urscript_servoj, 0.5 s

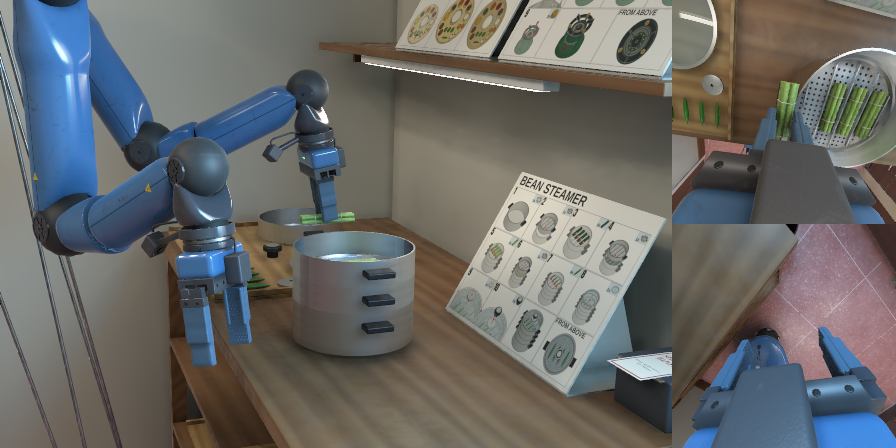R joints 60 -4 123 0 -108 -24, 251 -515 151, 9 -15 -98, -60 -80 7, 94. L joints -31 27 91 -5 -109 29, 542 -37 202, 17 0 -99, 1 -100 0, 24. Torso joints 772. Base. Camera 39 -1585 559, 31 92 -23, 95 -32 1
servoj([1.0515, -0.0778, 2.1442, -0.0026, -1.8894, -0.4130]) # right
rq_move(0) # right
servoj([-0.5383, 0.4625, 1.5884, -0.0947, -1.9043, 0.5102]) # left
rq_move(191) # left
set_torso([0.772])
set_base([0.000, 0.000, 0.0000])

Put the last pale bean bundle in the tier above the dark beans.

servoj([1.0516, -0.0787, 2.1460, -0.0022, -1.8901, -0.4129]) # right
servoj([-0.6209, 0.5668, 1.3896, -0.1001, -1.8139, 0.5981]) # left
rq_move(198) # left
set_base([0.000, 0.000, 0.0001])
